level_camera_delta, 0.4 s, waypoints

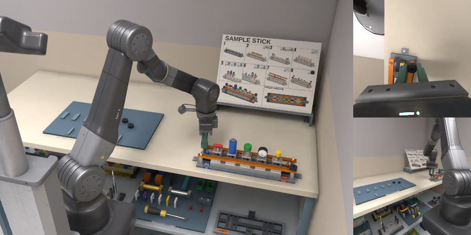R 98 868 1172, 0 100 0, 2 0 100, 24. Base. Camera 933, -1 54 84, 100 1 0

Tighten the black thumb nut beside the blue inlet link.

R500500500500570500489 B500500500
